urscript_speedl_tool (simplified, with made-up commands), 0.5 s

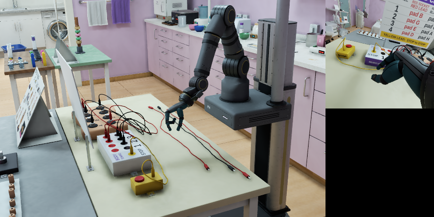R 22 576 1366, -3 85 -53, -99 -8 -8, 9, tips 13 24 104, 13 55 106, 6 36 62. Base. Camera 1456, -1 34 94, 100 4 0

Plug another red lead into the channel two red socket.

speedl(in_tool([0.042, -0.153, 0.163, 0.30, 0.77, -0.08]), a=5)
rq_move(225)
set_thumb([0.000, 0.000, 0.000])
set_index([0.000, 0.000, 0.000])
set_middle([0.000, 0.000, 0.000])
set_base([0.000, 0.000, 0.000])
